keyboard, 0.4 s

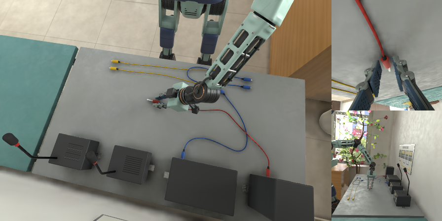R -77 733 255, -62 77 17, -27 0 -96, 25. Base. Camera 761, -6 96 28, 100 6 0

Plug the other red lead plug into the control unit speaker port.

> x24
